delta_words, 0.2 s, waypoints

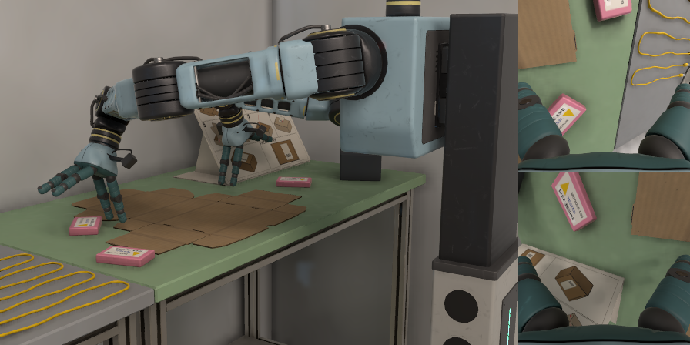R -31 354 1822, 26 88 39, -49 47 -74, 112, tips 19 -94 113, 19 94 113, -19 94 113, -19 -94 113. L -343 354 1343, -25 88 -40, -48 -47 -74, 112, tips 19 94 113, 19 -95 113, -19 -95 113, -19 95 113. Base. Camera 417, 0 20 98, 100 0 0

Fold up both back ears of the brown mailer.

R down 8 away 1t500500500i500500500m500500500r500500500 L down 8t500500500i500500500m500500500r500500500 B500500500
